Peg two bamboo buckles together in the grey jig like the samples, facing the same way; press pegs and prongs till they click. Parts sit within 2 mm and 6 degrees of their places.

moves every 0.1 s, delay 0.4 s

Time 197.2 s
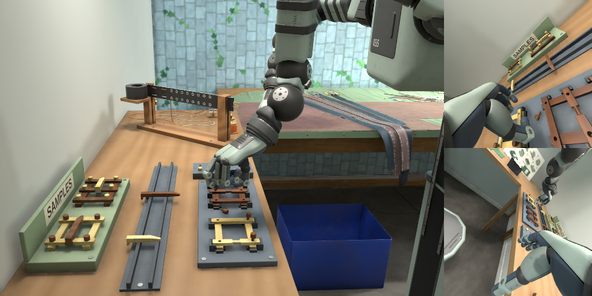C520 R535586514500600500461500408080t513490603i518589604m503590605r489590602e580503584 L500587422486599493588515544018t514482591i514439592m505464562r492466555e534478439

L502500500495517505500t500504499i500501500m500499500r500500501
L502501499496517504500t500500499i500501500m500499500e496511498
L502501500496517504500t500496500m500500501r500500501
L502500499496517505500t500496500i500501500
L502500499495517505500t500499499i500503499m500500499r500500499e497509498
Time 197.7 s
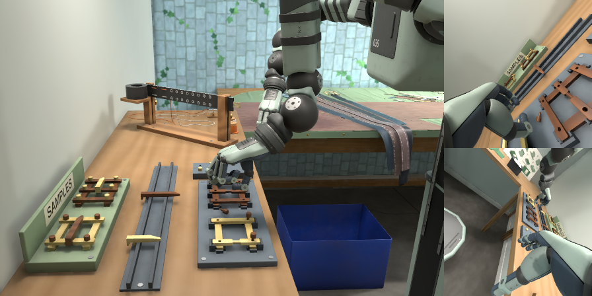C520 R535586514500600500461500408080t513490603i518589604m503590605r489590602e580503585 L500587422476596490596526513011t514478591i515446591m505464562r492466555e532483440

L502501499495517505500t500501500i500501500m500500499e496505496
L502501496494518505500t500501500e498496496
L502500497496514504500t500498500i500502499m500500499r500500499e501491498
L501498500t500499500i500499500m500500501r500500501
Lt500498499i500502499m500501500r500501500
